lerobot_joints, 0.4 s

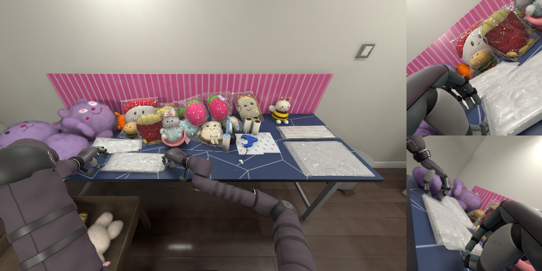R joints 34 104 76 108 -152 29 43, 628 204 769, 31 58 -75, 43 62 66, 0, tips 15 28 139, 16 43 140, 7 36 70, -9 34 61, -22 34 55. L joints 13 32 -40 86 97 46 -118, 641 530 775, 47 -3 -88, -88 6 -47, 30, tips 15 -19 139, 21 -64 141, 4 -65 140, -12 -65 136, -27 -68 121. Torso joints 343. Head 0 38. Camera 59 1 1400, 79 0 -62, 0 -100 0
{"right_j1.pos": 34.4, "right_j2.pos": 103.7, "right_j3.pos": 75.7, "right_j4.pos": 108.1, "right_j5.pos": -151.6, "right_j6.pos": 28.7, "right_j7.pos": 42.6, "right_grip.pos": 0, "right_thumb_x.pos": 15.1, "right_thumb_y.pos": 28.4, "right_thumb_z.pos": 139.1, "right_index_x.pos": 15.7, "right_index_y.pos": 42.5, "right_index_z.pos": 139.7, "right_middle_x.pos": 6.9, "right_middle_y.pos": 36.1, "right_middle_z.pos": 70.4, "right_ring_x.pos": -8.6, "right_ring_y.pos": 34.2, "right_ring_z.pos": 61.1, "right_little_x.pos": -22.3, "right_little_y.pos": 34.1, "right_little_z.pos": 54.9, "left_j1.pos": 13.1, "left_j2.pos": 32.4, "left_j3.pos": -39.5, "left_j4.pos": 86.2, "left_j5.pos": 97.0, "left_j6.pos": 46.2, "left_j7.pos": -118.3, "left_grip.pos": 27, "left_thumb_x.pos": 15.1, "left_thumb_y.pos": -19.2, "left_thumb_z.pos": 139.4, "left_index_x.pos": 21.0, "left_index_y.pos": -64.5, "left_index_z.pos": 140.7, "left_middle_x.pos": 4.2, "left_middle_y.pos": -64.5, "left_middle_z.pos": 140.1, "left_ring_x.pos": -12.5, "left_ring_y.pos": -65.3, "left_ring_z.pos": 136.0, "left_little_x.pos": -27.3, "left_little_y.pos": -67.6, "left_little_z.pos": 120.8, "t1.pos": 342.6, "pan.pos": 0.1, "tilt.pos": 37.8}

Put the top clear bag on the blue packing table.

{"right_j1.pos": 37.9, "right_j2.pos": 101.5, "right_j3.pos": 75.4, "right_j4.pos": 111.3, "right_j5.pos": -150.4, "right_j6.pos": 28.7, "right_j7.pos": 42.1, "right_grip.pos": 0, "right_thumb_x.pos": 15.0, "right_thumb_y.pos": 33.1, "right_thumb_z.pos": 138.1, "right_index_x.pos": 16.4, "right_index_y.pos": 38.5, "right_index_z.pos": 137.8, "right_middle_x.pos": 6.8, "right_middle_y.pos": 35.8, "right_middle_z.pos": 70.3, "right_ring_x.pos": -8.6, "right_ring_y.pos": 33.9, "right_ring_z.pos": 61.3, "right_little_x.pos": -22.3, "right_little_y.pos": 34.1, "right_little_z.pos": 54.8, "left_j1.pos": 13.2, "left_j2.pos": 32.6, "left_j3.pos": -39.4, "left_j4.pos": 86.3, "left_j5.pos": 97.2, "left_j6.pos": 46.2, "left_j7.pos": -118.6, "left_grip.pos": 31, "left_thumb_x.pos": 14.9, "left_thumb_y.pos": -14.3, "left_thumb_z.pos": 140.6, "left_index_x.pos": 21.0, "left_index_y.pos": -64.6, "left_index_z.pos": 140.7, "left_middle_x.pos": 4.2, "left_middle_y.pos": -64.6, "left_middle_z.pos": 140.1, "left_ring_x.pos": -12.5, "left_ring_y.pos": -65.3, "left_ring_z.pos": 136.0, "left_little_x.pos": -27.3, "left_little_y.pos": -67.6, "left_little_z.pos": 120.8, "t1.pos": 342.5, "pan.pos": 0.1, "tilt.pos": 37.9}
